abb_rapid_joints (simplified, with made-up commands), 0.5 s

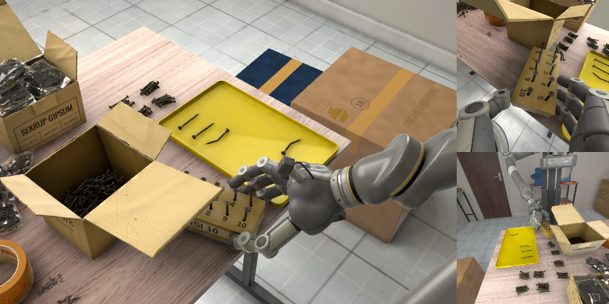R joints 90 96 41 117 -22 -1 -16, 490 -70 791, 59 51 -62, 70 -71 8, 77, tips 0 -46 177, 30 55 178, 0 55 178, -30 48 178. Torso joints 911. Camera 107 292 1487, 54 -44 -72, -61 -80 4
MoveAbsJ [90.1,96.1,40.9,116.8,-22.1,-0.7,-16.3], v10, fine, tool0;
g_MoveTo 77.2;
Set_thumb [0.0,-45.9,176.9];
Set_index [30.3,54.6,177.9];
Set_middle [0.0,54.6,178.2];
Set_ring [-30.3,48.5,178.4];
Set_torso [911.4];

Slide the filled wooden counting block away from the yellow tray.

MoveAbsJ [87.8,101.6,47.0,101.7,-32.9,33.7,-34.3], v150, fine, tool0;
g_MoveTo 62.3;
Set_thumb [0.0,-27.2,173.5];
Set_index [30.3,54.8,177.9];
Set_middle [0.0,36.1,177.2];
Set_ring [-30.3,34.3,177.4];
